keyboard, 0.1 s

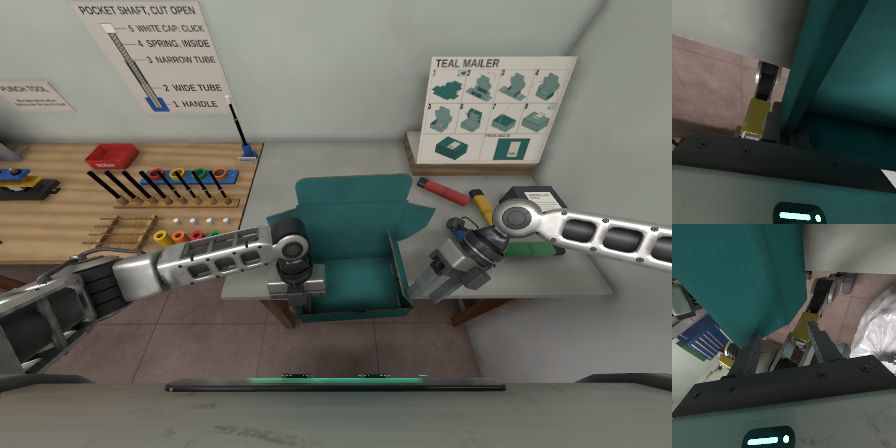R 181 453 144, -53 78 -34, 82 57 4, 63. L -75 532 134, 2 94 -34, 100 0 6, 9. Base. Head 0 55. Camera 1327, 0 82 57, 100 0 0

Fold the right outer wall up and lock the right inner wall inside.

R> a9 f7 s2 k2 q1 l2 L> x2
